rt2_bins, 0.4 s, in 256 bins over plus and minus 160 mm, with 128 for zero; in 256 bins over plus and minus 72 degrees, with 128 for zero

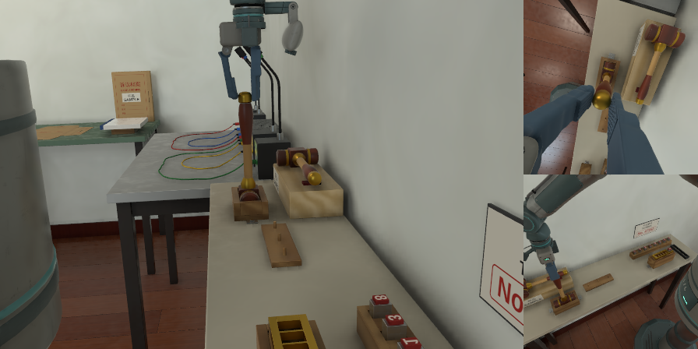R 720 1 1077, 0 0 -100, 53 -85 0, 28. Base. Camera -140 -510 1155, 84 48 -24, 49 -87 -3

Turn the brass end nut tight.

0 125 127 128 128 129 103 199 128 128 128
